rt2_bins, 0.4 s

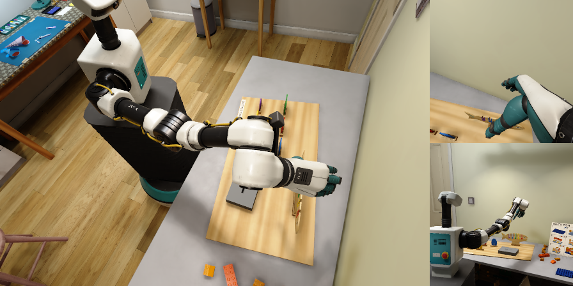R 724 -394 315, 14 51 -85, 98 -21 4, 96, tips 15 -12 123, 21 106 124, 4 106 125, -13 107 122, -28 104 102. Base. Camera 605 -672 864, -20 51 -84, 98 16 -14

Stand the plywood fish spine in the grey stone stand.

0 137 166 128 112 128 155 0 128 128 128 128 128 128 128 128 128 128 128 128 128 128 128 128 128 128
